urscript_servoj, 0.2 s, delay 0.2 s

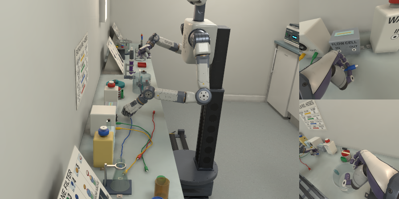R joints -22 45 24 127 90 -67 17, 380 -262 248, -12 70 -71, 98 17 0, 21, tips 17 22 106, 17 72 108, 6 43 74, -10 40 66, -22 39 60. L joints -7 28 -4 103 27 -53 39, 491 287 19, 9 -39 -92, -93 -35 6, 1, tips 18 -34 106, 18 -57 108, 7 -44 63, -10 -41 56, -22 -42 51. Torso joints 781. Base. Camera 508 2150 870, -7 -93 -37, -100 6 6
servoj([-0.3771, 0.7941, 0.4237, 2.2120, 1.5650, -1.1679, 0.2908]) # right
rq_move(200) # right
set_thumb([0.017, 0.022, 0.106]) # right
set_index([0.017, 0.072, 0.108]) # right
set_middle([0.006, 0.043, 0.074]) # right
set_ring([-0.010, 0.040, 0.066]) # right
set_little([-0.022, 0.039, 0.060]) # right
servoj([-0.1169, 0.4906, -0.0722, 1.7965, 0.4689, -0.9288, 0.6834]) # left
rq_move(251) # left
set_thumb([0.018, -0.034, 0.106]) # left
set_index([0.018, -0.057, 0.108]) # left
set_middle([0.007, -0.044, 0.063]) # left
set_ring([-0.010, -0.041, 0.056]) # left
set_little([-0.022, -0.042, 0.051]) # left
set_torso([0.781])
set_base([0.000, 0.000, 0.0000])

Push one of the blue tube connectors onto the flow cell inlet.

servoj([-0.3763, 0.7943, 0.4223, 2.2110, 1.5647, -1.1676, 0.2908]) # right
rq_move(199) # right
set_index([0.016, 0.072, 0.108]) # right
set_middle([0.006, 0.043, 0.075]) # right
set_little([-0.021, 0.039, 0.060]) # right
servoj([-0.1122, 0.2655, 0.0289, 1.8917, 0.0771, -1.1763, 1.0497]) # left
rq_move(255) # left
set_thumb([0.021, -0.059, 0.090]) # left
set_index([0.024, -0.032, 0.088]) # left
set_middle([0.007, -0.045, 0.062]) # left
set_ring([-0.010, -0.044, 0.056]) # left
set_little([-0.021, -0.042, 0.051]) # left
set_base([0.000, 0.000, 0.0001])
